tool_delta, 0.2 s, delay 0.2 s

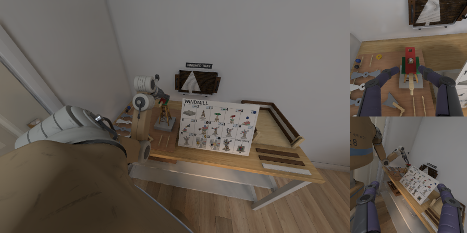R 443 267 -34, -63 7 77, 73 -30 62, 126, tips 0 -74 146, 0 74 147. L -86 373 599, 15 70 70, 98 1 -22, 41, tips 0 29 146, 0 -28 146. Base. Head 48 41. Camera 634, 0 66 75, 100 0 0

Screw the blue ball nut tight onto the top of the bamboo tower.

R500500500500500500500 L500432485500500500499t500500500i500499500 B500500500
